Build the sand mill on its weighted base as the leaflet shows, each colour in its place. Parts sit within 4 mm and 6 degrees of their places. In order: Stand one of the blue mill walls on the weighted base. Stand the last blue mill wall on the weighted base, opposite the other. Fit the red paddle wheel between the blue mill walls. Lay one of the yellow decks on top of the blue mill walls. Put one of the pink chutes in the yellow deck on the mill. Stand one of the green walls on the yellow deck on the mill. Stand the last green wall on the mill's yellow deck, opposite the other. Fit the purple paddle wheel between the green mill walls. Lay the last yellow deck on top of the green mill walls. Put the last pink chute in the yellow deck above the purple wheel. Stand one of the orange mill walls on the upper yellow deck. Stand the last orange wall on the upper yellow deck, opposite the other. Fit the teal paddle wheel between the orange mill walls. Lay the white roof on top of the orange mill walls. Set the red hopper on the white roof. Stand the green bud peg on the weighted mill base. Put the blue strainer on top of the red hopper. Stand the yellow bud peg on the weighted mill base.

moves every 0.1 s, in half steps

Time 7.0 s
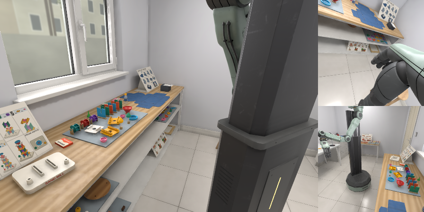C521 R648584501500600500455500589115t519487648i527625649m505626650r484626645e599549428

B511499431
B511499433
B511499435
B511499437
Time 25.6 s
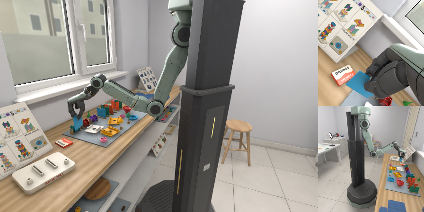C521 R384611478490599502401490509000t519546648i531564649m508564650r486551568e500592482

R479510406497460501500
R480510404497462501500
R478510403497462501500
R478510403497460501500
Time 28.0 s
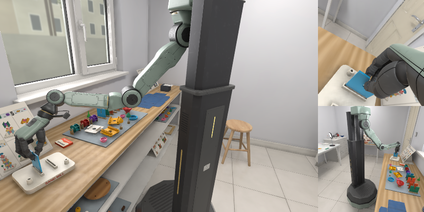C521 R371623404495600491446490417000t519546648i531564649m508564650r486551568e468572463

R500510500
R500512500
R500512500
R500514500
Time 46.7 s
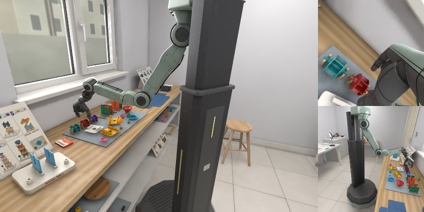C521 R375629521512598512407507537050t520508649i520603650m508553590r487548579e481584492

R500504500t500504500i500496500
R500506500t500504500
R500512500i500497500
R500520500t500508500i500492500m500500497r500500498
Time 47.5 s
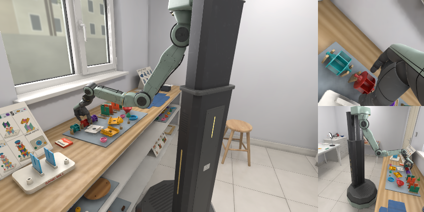C521 R375637521513598512407507537042t520514649i520598650m508553590r487548580e482584492

R500524500
R500522500
R500512500
hold
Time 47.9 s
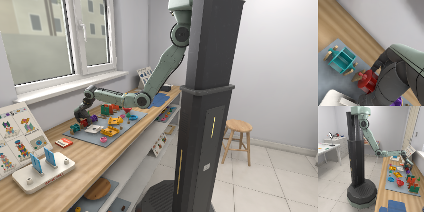C521 R375641521513598512407507537043t520513649i520598650m508553590r487548580e482584492

hold
hold
Rt500504500i500497500
Rt500506500i500495500
hold
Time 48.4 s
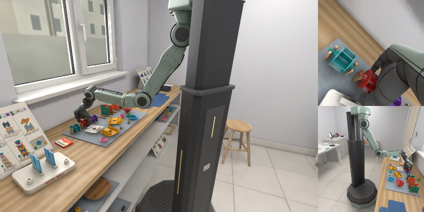C521 R375641521512598512407507537037t520517649i520595650m508553590r487548580e483584492

Rt500505500i500495500
Rt500504500i500495500
Ri500495500
Rt500503500i500495500
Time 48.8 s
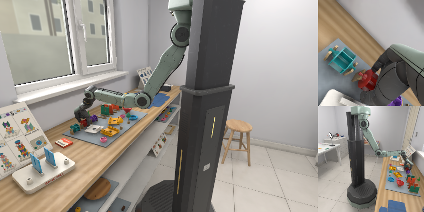C521 R375641521512598512407507537030t519522649i520590650m508553590r487548580e483584492

Rt500504500i500495500
Ri500495500
Rt500504500i500495500
Rt500504500i500494500
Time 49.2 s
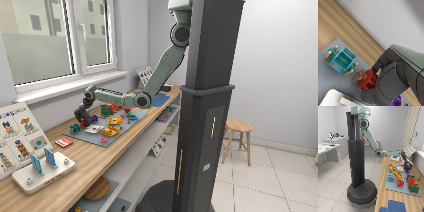C521 R375641521512598512407507537023t520526649i520584650m508553590r487548580e483584492

Rt500504500i501494500
Rt500504500i501494500
Rt500504500i501494500
Rt500505500i500499500
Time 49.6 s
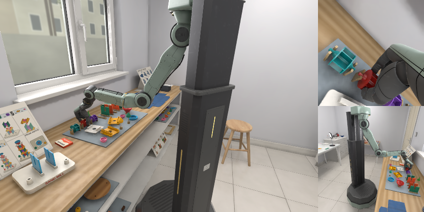C521 R375641521512598512407507537017t520530649i521579651m508553590r487548580e483584492

Rt500505500
Rt500504499i500493498m500500499r500500499
Rt501508498i502487497m500500496r500500497
Rt501512497i502483496r500500496
Ri502486496m500500496
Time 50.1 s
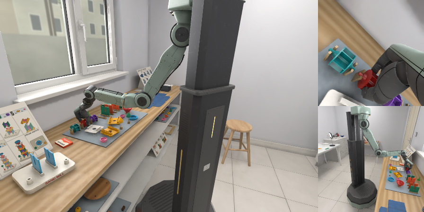C521 R375641521512598512407507537014t520531649i521577650m508553587r487549577e483584492

R500494500m500500496r500500497
R500482500m500500496r500500497
R501468498m500500496r500500497
R501456494i502488497m500500496r500501497
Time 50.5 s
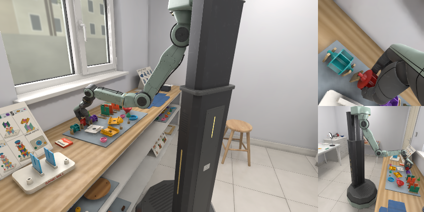C521 R375637521512599512407507537014t520531649i521576650m508553582r487549573e482584492

R502444478500502500500m500500496r500501497
R499436451
R498440425502504501500m500500497r500501497
R499450408501504503500
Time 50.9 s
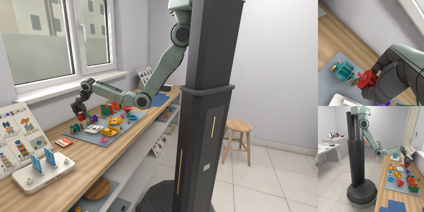C521 R375624511511599512408506539014t520531649i521576650m508553578r487550570e482584488

R500460398501504503500t501512497m500501498r500501498
R500468395501506503500
R499474392501506503500r500501499
R499478392502506501500
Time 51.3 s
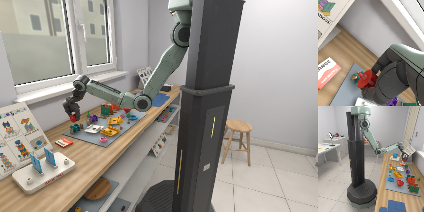C521 R375617488509599513409503542014t520531648i521576650m508554576r487551568e481584479

R499480392503506502500
R500482391502506504500
R502486392501506503500
R499486392501506503500
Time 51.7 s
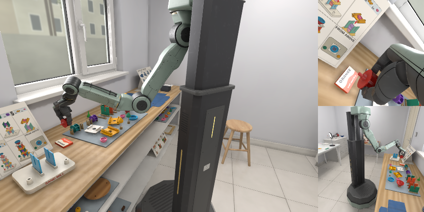C521 R375613464507599515412499547014t520531648i521576650m508554576r487551568e479581468

R499488392501506503500
R500490391501506503500
R500492391502506504500
R500494391501504505500
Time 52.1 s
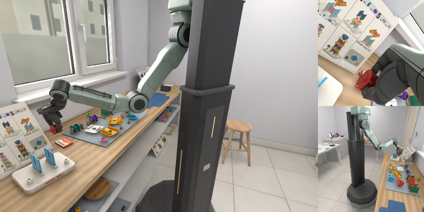C521 R375611440505599516414496551014t520531648i521576650m508554576r487551568e475576456

R500500391501504503500
R499508392501504503500
R499518404501504503500
R501534424
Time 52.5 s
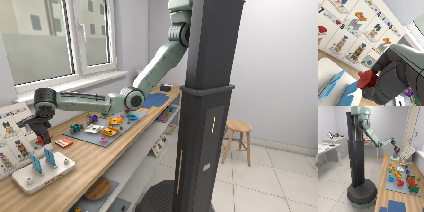C521 R375613417504598517416493554014t520531648i521576650m508554576r487551568e471567442

R501540452
R502540478
R500530496
hold
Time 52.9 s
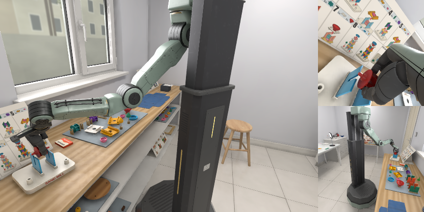C521 R375621410503598517416493554014t520531648i521576650m508554576r487551568e470563438

hold
hold
hold
R499500502502502501500
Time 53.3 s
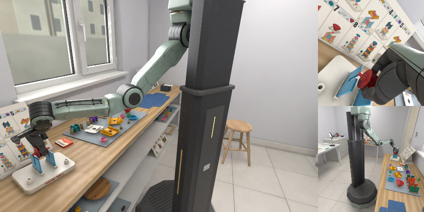C521 R375622410503599517416493554014t520531648i521576650m508554576r487551568e470564438

R498502503503502499500
R499504502
R500508500
R500510500
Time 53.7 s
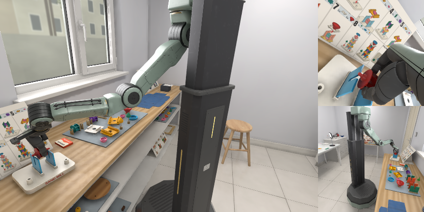C521 R374623411504598518417493555014t520531648i521576650m508554576r487551568e469563438

R500512500
R502516501
R502520501
R502522501
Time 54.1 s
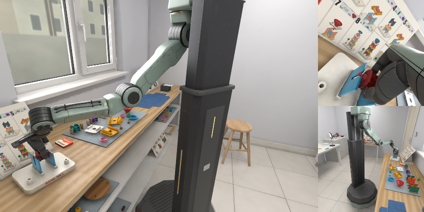C521 R375627411504598518417493555014t520531648i521576650m508554576r487551568e469562438

R500522500
R500522500
R500522500
R500520500
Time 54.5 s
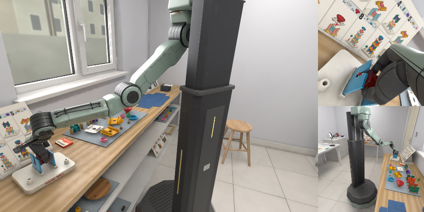C521 R375632411504598518417493555014t520531648i521576650m508554576r487551568e469561437

R500518500
R500512500
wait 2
Rt501509498i501491498
R500498500t500503499i500497499
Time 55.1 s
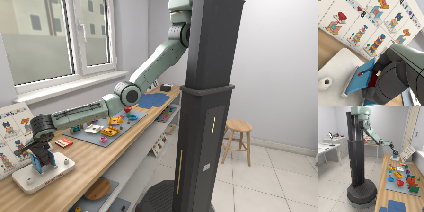C521 R374634411504598518417493555015t520531648i521577650m508554576r487551568e468560437

Rt500499500i500501500
hold
R500498500t500499500i500501500
Ri500501500
Rt500497500i499503500
R501498503t500493500i499509500m500499504r500499503
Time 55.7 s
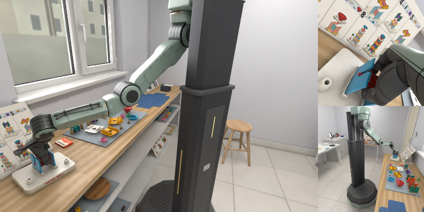C521 R374634411504598518417493555019t519529648i521579650m508554576r487551568e468560437

Rt500488500i499514499m500500507r500498507
R500496500t500488500i499513500m500500507r500497508
R500484500t500489500i500511500m500500507r500498508
R500468500t500490500i500510500m500499506
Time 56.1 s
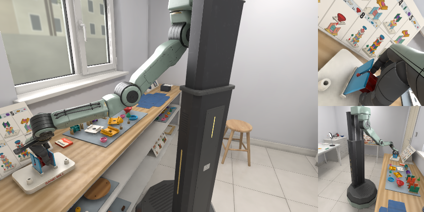C521 R374632411504598518417493555039t519516648i519594650m508554584r487548576e468561437

R500452500t500490500i500510500m500499505r500500503
R502442501t500490500i500510500
R510444515500498500500t500494500r500500501
R516452528500494500500t500498500
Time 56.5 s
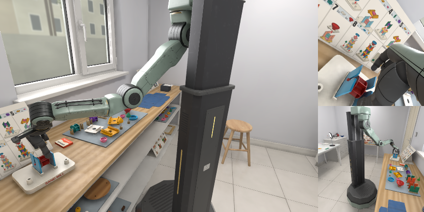C521 R375621412503598518416493554056t519504648i520606650m508553589r487548579e471565439

R520468540498488499500
R525480548498482499500
R529488550500480500500m500500501
R531490553498476499500
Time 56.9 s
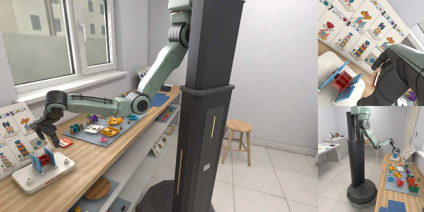C521 R380615421501599516410493544056t519504648i520607650m508553589r487548580e480576449

R533494562498472499500
R536496568498468499500
R536498568497466498500
R536498565497464498500
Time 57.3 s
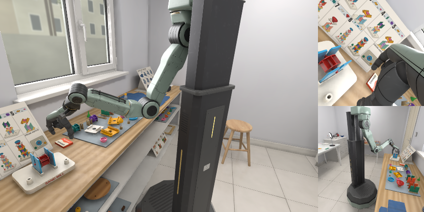C521 R388614435498599514402495521056t519504648i520607650m508553590r487548580e492587463

R535498563497464498500
R533500562496464500500
R533502562497464498500
R534502560497464498500
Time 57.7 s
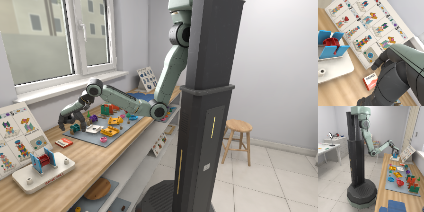C521 R395613449495599510400496493056t519504648i520607650m508553590r487548580e503593474

R531502558495464497500
R530502560496466495500
R531504561498466496500
R531504561497464498500
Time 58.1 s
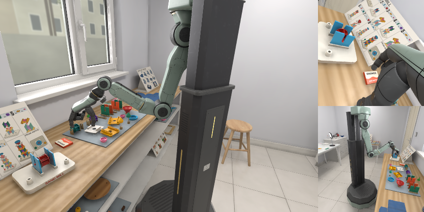C521 R402614462494600506406496466056t519504648i520607650m508553590r487548580e509595481

R531504561498464496500
R533502562498464496500
R534504564499464497500
R536508568499464497500
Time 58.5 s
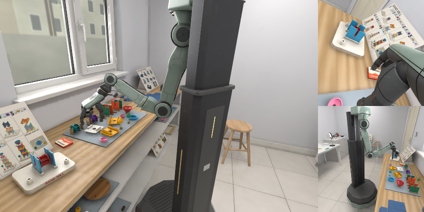C521 R410614475494600502419496441056t519504648i520607650m508553590r487548580e512595486

R539510572499464497500
R542510578499464497500
R543512584501464494500
R541516580502468492500
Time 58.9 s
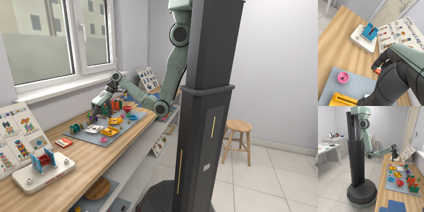C521 R419616492494600500439496421056t519504648i520607650m508553590r487548580e510595491

R533522569502476489500
R524528549502484489500
R511532525
R502528508500498496500
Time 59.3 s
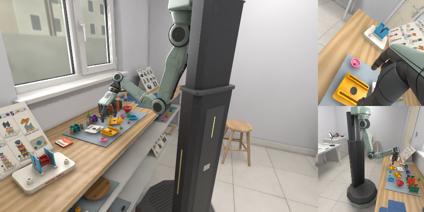C521 R425622503499600500450499414056t519504648i520607650m508553590r487548580e508594495

R502514501
hold
hold
hold
Rt500499500i501502500m499500502
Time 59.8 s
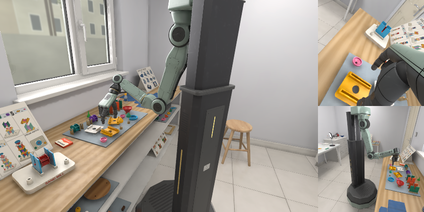C521 R425624503500600500450500413056t519504648i520607650m508553590r487548580e508594495

Rt500494501i504508501m499503520
Rt500488500i507510501m498526547
Rt500485499i507515499m499552553
Rt500489498i507510498m501562538
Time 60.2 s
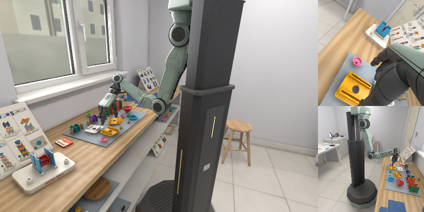C521 R425624503500600500450500413095t519490648i527622650m506588644r487548580e508594495

Rm502543515
Rm502527502
Ri501501500
hold
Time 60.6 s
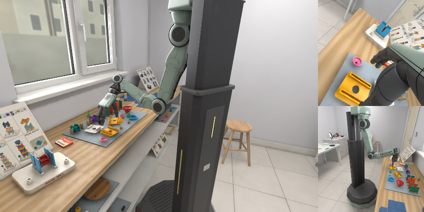C521 R425624503500600500450500413115t519487647i531626649m508625650r487548580e508594495

hold
R500502500t500502501i500498501
R500514500t500509502i500493501m500496500
R498526499t500513502i500490501m500493500
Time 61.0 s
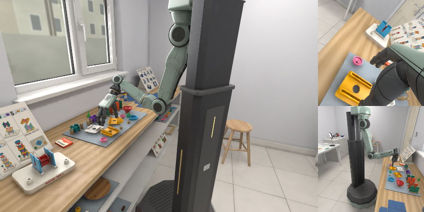C521 R425626503500600499450500414110t519492649i530620650m508624650r487548580e508594495

R498538499t500514501i500489500m500490500
R500544500t500509500i500490500m500489500
R501544498t500501500i500496500m500489500
R498540499t500502500i500496500m500495500
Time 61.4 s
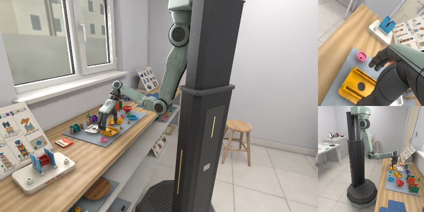C521 R425636503500600499450500413088t519502649i530610650m508610650r487548580e510594494

R500534500t500499500i500501500m500501500
R500528500t500504500i500499500m500501500r500500499
R500524500t500498500m500498500r500500501
R500520500t500501500i500498500m500496500r500500501
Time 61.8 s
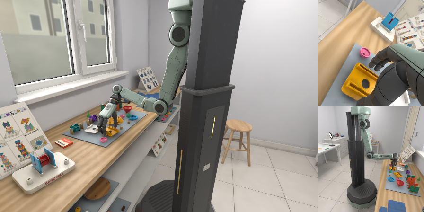C521 R424642503500600499450500413087t519503649i530609650m508610650r487548580e511594493

R500512500t500502500i500499500m500498500r500501500
Rt501508500i500497500m500497500r500500497
Rt500498500i501500500m500499500r500500499
Rt500497500i500501500r500500501
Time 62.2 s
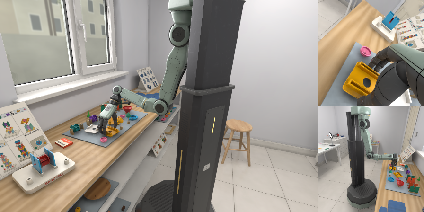C521 R424643503500600500450500413082t520506649i531607650m508607650r487548578e511594493

Rt500497500i500501500m500501500
Rt500499500i500499500m500498500r500500501
Rt500502500i500497500m500495500
Ri500496500
Ri500496500m500495500
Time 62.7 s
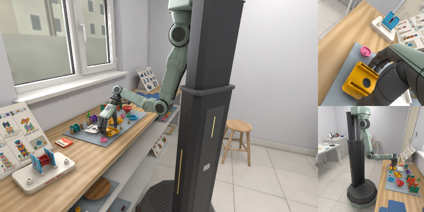C521 R424643503500600500450500413080t519505649i531605650m508604650r487548580e511595493

Rt500502500i500496500m500495500
Ri500496500m500495500
Ri500496500m500495500
Rt500502500i500496500m500495500
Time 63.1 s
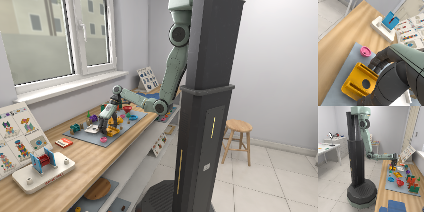C521 R424643503500600500450499413075t519506649i531601650m508599650r487548580e511594493

Ri500496500m500501500
Ri500496500m500501500
Rt500503500i500495500
Ri500495500
Ri500495500
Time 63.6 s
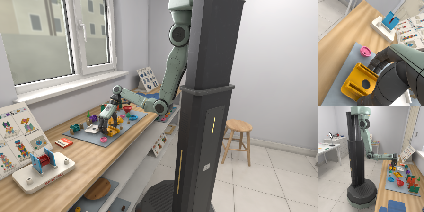C521 R424642503500600500450499414071t519507649i531596650m508599650r487548580e511594493

Rt500501500i500499500m500499500
Rt500506500i500497499m500496499r500500498
Rt500511500i499495499m500494499r500500496
R500500500t501512500i499494499m500494499
R500488500t501513500i499493500m500493499r500500496
R498472496r500500497
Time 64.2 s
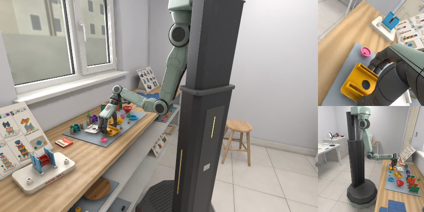C521 R424642503500600500450500413069t519508649i530595650m508598650r487548576e511595493

R490452482r500500497
R479442462i500493499r500501497
R467444438
R458452422500502500500r500501497
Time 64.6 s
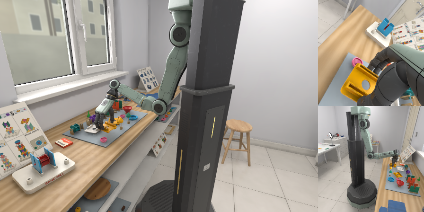C521 R420630495500600500450500414069t519508649i531595650m508598650r487549572e508594492

R453462414
R453468411500502500500r500501497
R451472410
R449476409499502502500
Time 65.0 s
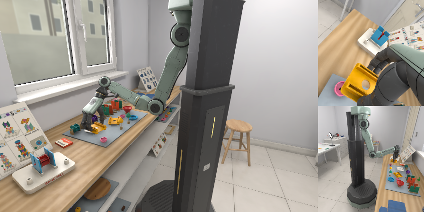C521 R410623475501600501449501414069t519508649i531595650m508598650r487550569e501592489

R449476409r500501499
R452478409497502501500
R450480408497502501500
R449480409499502502500
